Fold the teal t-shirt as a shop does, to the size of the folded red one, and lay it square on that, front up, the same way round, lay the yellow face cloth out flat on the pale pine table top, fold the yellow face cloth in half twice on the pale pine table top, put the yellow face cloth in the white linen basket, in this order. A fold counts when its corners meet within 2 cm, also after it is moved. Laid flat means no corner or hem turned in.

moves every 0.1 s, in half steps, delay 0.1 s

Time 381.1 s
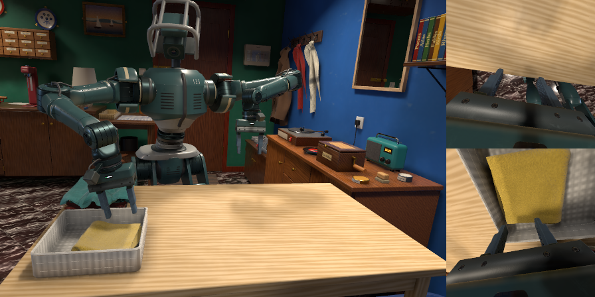C514 R438595427517598507403518486057e374525472 L530572524502599486401500488070e577502586

R497492499
R498496501498500501500
hold
hold
hold
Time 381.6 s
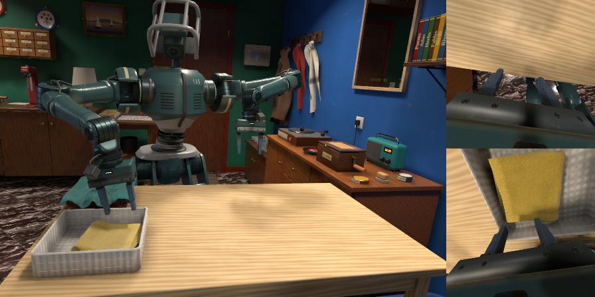C514 R438593427516599506402516486057e373524472 L530572524502599486401500488070e577502586

R504498500501500502500
R508496502500500504504
R515494503499498507500
R521490504498498508503
R524488505499498510500
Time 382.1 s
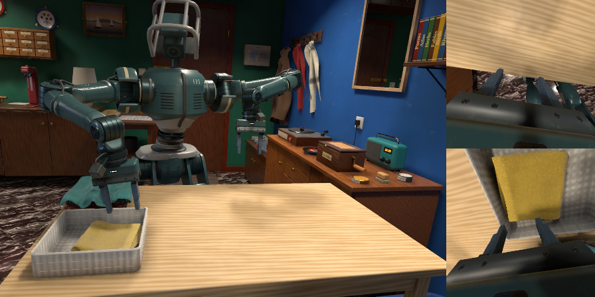C514 R441591427511599505402512485063e377522470 L530572524502599486401500488070e577502586

R524488507499498510500
R522490506499500510500
R521490504499500510503
R516492505498498508500
R511496503498498505500
